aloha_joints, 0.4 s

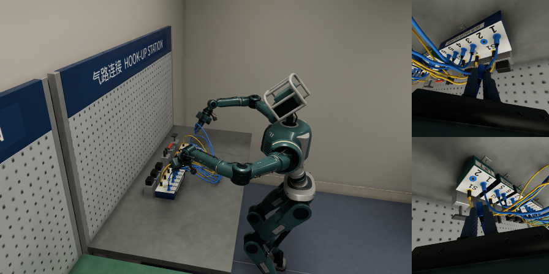R joints 103 54 -105 78 114 -54 -32, 616 -279 170, 42 42 -80, -76 65 -5, 12. L joints 99 54 -97 85 101 -54 -14, 613 258 173, 48 -37 -80, 66 75 5, 12. Torso joints 351. Base. Camera 183 1665 1101, 17 -88 -44, -98 -20 3
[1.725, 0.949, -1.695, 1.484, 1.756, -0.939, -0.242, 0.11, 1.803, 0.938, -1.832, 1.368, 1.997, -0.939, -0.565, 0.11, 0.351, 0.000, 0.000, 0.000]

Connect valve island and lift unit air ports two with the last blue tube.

[1.563, 0.902, -1.726, 1.418, 1.754, -0.660, -0.242, 0.00, 1.610, 0.900, -1.814, 1.272, 2.122, -0.710, -0.703, 0.00, 0.351, 0.000, 0.000, 0.000]
